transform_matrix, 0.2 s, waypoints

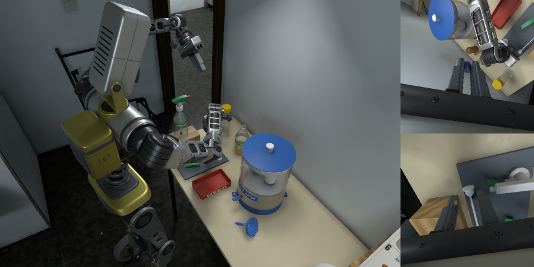R 513 13 96, 3 16 -99, -22 -96 -16, 33. L 463 25 519, 4 -65 -76, -8 76 -65, 12. Base. Camera -265 -782 1151, 49 55 -68, 74 -67 -1
right matrix: 0.975 -0.220 0.034 0.513 -0.223 -0.962 0.160 0.013 -0.003 -0.164 -0.986 0.096; gripper: 0.033
left matrix: -0.996 -0.080 0.040 0.463 -0.087 0.758 -0.646 0.025 0.021 -0.647 -0.762 0.519; gripper: 0.012
base: 0.000 0.000 0.000

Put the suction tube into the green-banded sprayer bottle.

right matrix: 0.974 -0.223 0.037 0.513 -0.227 -0.960 0.166 0.013 -0.001 -0.170 -0.985 0.088
left matrix: -0.996 -0.076 0.040 0.463 -0.084 0.760 -0.644 0.025 0.019 -0.645 -0.764 0.518; gripper: 0.007
